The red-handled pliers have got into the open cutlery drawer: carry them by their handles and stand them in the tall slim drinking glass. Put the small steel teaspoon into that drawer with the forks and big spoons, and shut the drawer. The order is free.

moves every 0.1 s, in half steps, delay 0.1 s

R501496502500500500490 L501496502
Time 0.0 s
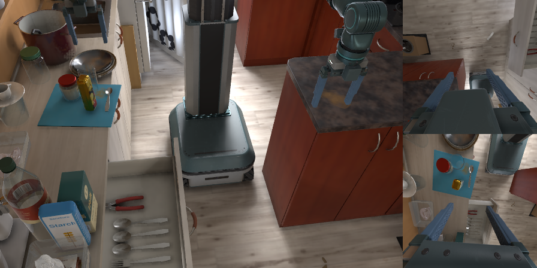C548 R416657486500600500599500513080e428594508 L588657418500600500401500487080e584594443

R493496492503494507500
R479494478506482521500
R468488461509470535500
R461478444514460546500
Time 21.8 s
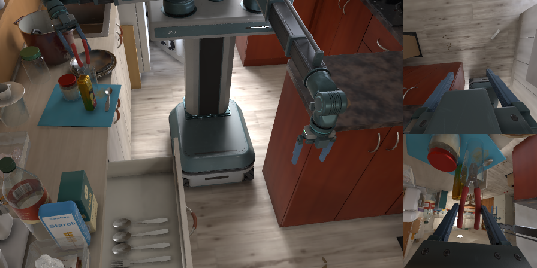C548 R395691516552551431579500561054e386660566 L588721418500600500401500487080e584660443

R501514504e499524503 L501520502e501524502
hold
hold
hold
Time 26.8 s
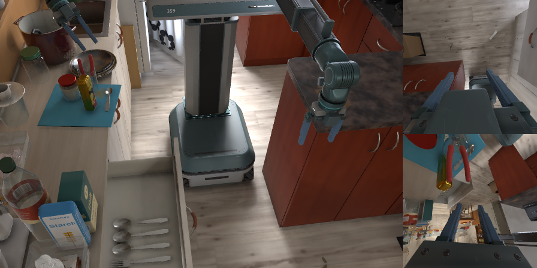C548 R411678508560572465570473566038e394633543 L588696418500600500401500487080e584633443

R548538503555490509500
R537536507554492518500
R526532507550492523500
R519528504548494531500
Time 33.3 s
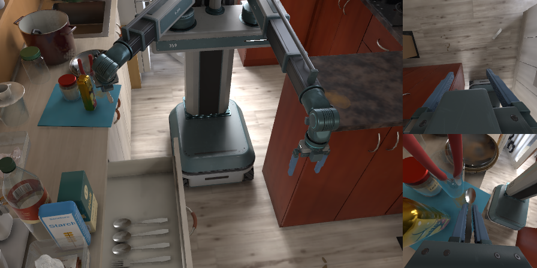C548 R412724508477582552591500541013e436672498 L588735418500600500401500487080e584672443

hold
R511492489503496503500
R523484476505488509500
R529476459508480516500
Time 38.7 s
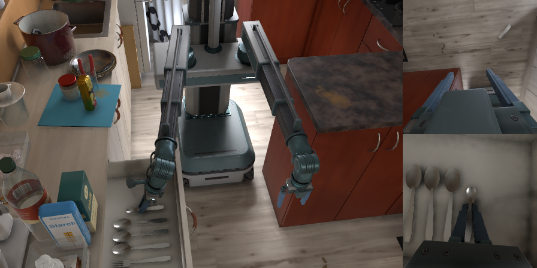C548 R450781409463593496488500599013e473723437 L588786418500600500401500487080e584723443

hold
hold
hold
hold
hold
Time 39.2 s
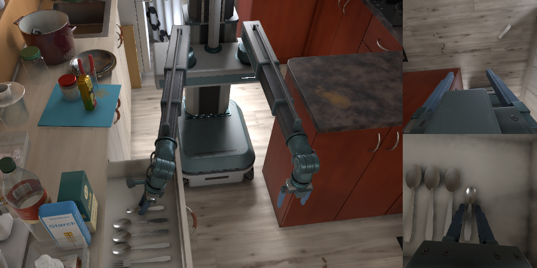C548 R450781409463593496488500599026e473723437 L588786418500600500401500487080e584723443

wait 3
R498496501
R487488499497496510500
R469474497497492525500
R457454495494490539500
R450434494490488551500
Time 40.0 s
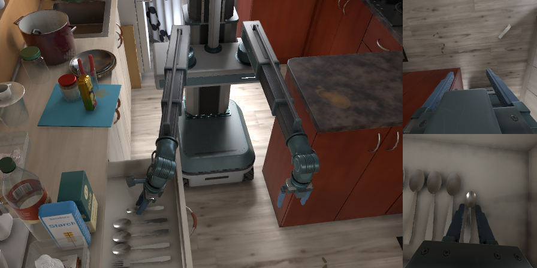C548 R446778409452587492484500599026e476723439 L588786418500600500401500487080e584723443

R454416497488486558500
R463402497486484559500
R483392500485484560500
R501384504482482559500
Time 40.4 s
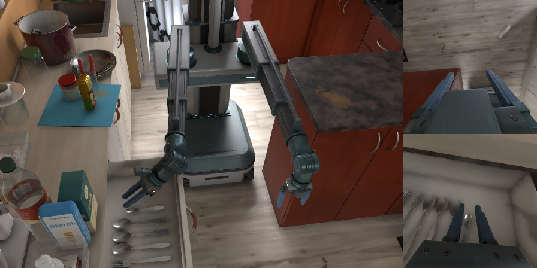C548 R437760407422559478473500596026e485723447 L588786418500600500401500487080e584723443

R530384510480478553500
R558388516480472548500
R582402522482470541500
R597418524483470533500
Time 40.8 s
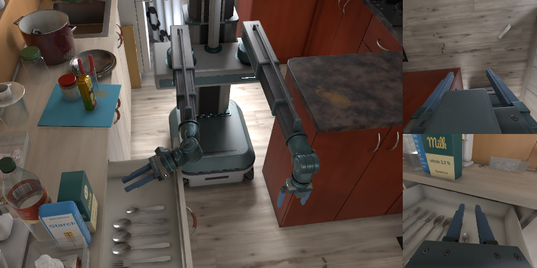C548 R445737410413522457456500590026e498723464 L588786418500600500401500487080e584723443

R608444522487474522500
R614474518495478508487
R620498516500480500500
R618512516504482494500
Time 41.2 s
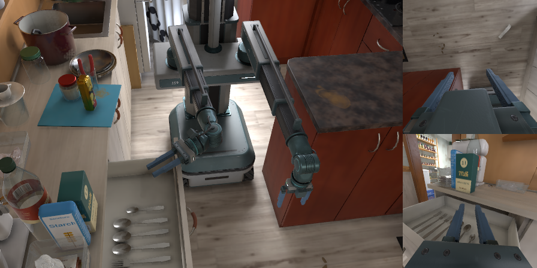C548 R469728414421508440440500580026e514723477 L588786418500600500401500487080e584723443

R611532521510486487500
R598552526516490481500
R582580522525492471500
R560604511535496463500
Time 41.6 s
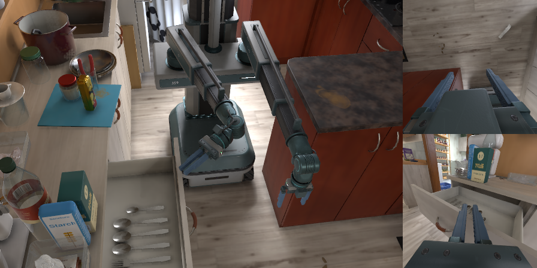C548 R493738419429523434432500573013e528723483 L589786419500600500401500487080e584723443

R524596506533502464500
R484568504523506472500
R467538502515506483500 L498496501
R468514500506504493500
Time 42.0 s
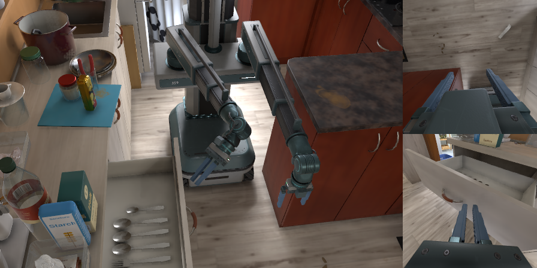C548 R496756420436552443433500575013e525723478 L588786418500600500401500487080e584723443

R463502497501504497500
R454498497500504500500
R438496494500506500500
R422496492500506500500
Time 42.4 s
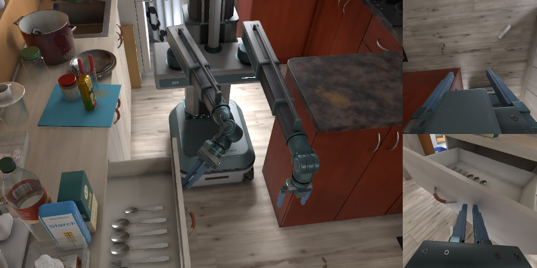C548 R487757419436554446436500576012e517723476 L588786418500600500401500487080e584723443

R411498492500508500500 L499496503
R404498490500508500500
R399496490500508500500
R398496491500510500500
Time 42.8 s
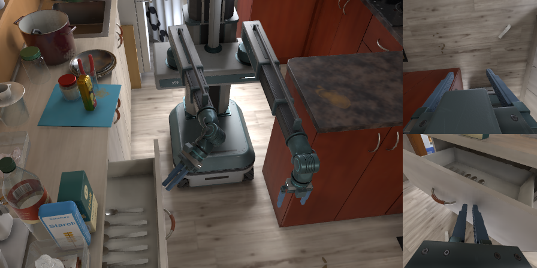C548 R468757416433554449440500580012e501723472 L588786419500600500401500487080e584723443

R399496490500510500500
R399496490500508500500
R402496491500508500500
R409496493500508500500
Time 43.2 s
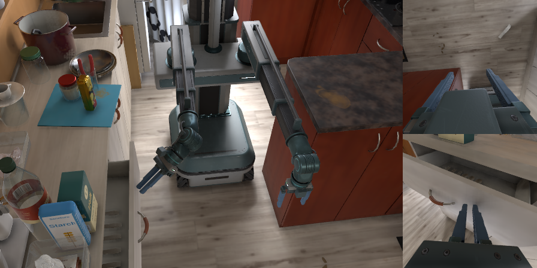C548 R446757413430554454445500583012e485723467 L588786419500600500401500487080e584723443

R422494494500508500500
R438494494501506502500
R454494497501504502500 L500496500
R465494499498504501500
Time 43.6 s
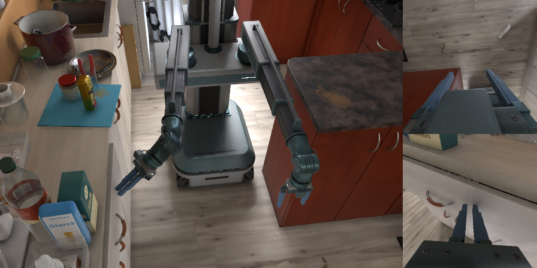C548 R430757412428554457449500586012e474723463 L588786419500600500401500487080e584723443

R474494499
R476496499
R480496499501502502500
R485496499
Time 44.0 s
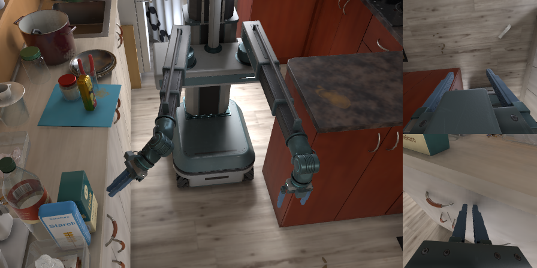C548 R424757411427554458450501587012e470723462 L588786418500600500401500487080e584723443

R489496500
hold
hold
R509496507
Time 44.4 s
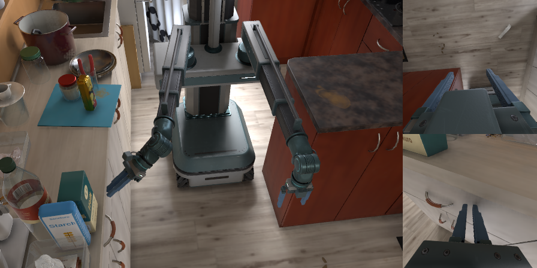C548 R424757411427554458451500587012e470723462 L589786418500600500401500487080e584723443

R531496514500500500540
R558496522500500500540 L501496502
R568494527498500501540
R562494527498500501540
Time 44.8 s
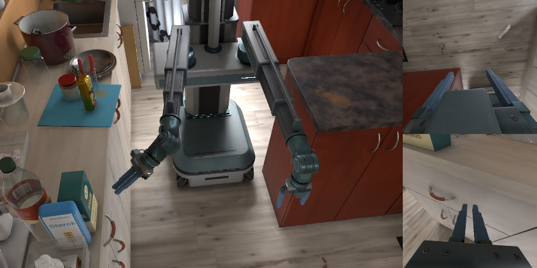C548 R434757415427554459451500587013e479723466 L588786418500600500401500487080e584723443

R547496522500500500540
R526498511500500500540 L498496501
R508498503500500500540
R501498502500500500530
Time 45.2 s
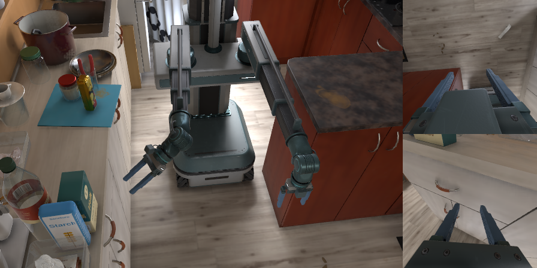C548 R441757418427554459451500587064e484723469 L588786418500600500401500487080e584723443

hold
L501496502
hold
hold
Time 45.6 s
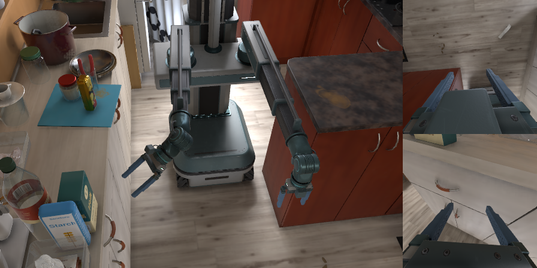C548 R441757418427554459451500587080e484723469 L588786418500600500401500487080e584723443

hold
hold
hold
hold
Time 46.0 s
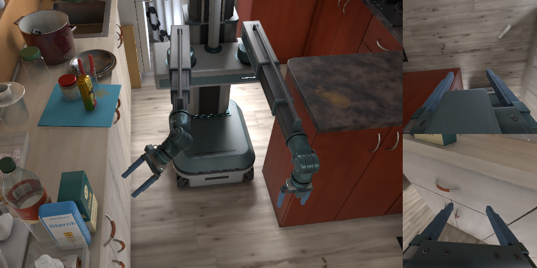C548 R441757418427554459451500587080e484723469 L588786419500600500401500487080e584723443

hold
hold
hold
hold
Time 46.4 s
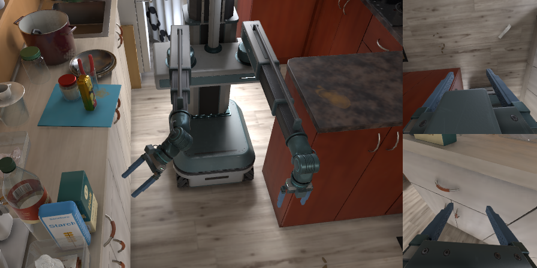C548 R441757418427554459451500587080e484723469 L588786418500600500401500487080e584723443

done
